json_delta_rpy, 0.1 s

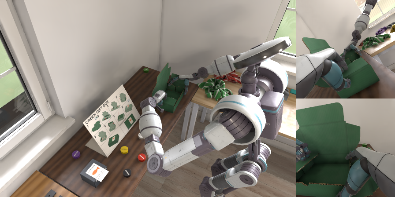R 640 -312 46, 9 63 -77, 99 3 14, 119, tips 21 -17 148, 35 134 151, 4 137 151. L 632 -81 88, 9 -48 -87, -18 85 -49, 34, tips 21 -31 153, 30 -86 155, 6 -86 154. Base. Camera -74 1025 1361, 44 -57 -69, -79 -62 1

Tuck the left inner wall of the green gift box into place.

{"right": {"grip": 0.98}, "left": {"position": {"x": 0.3, "y": -2.0, "z": -1.8}, "rotation": {"roll": 3.7, "pitch": 0.7, "yaw": 0.2}, "grip": 0.30}}
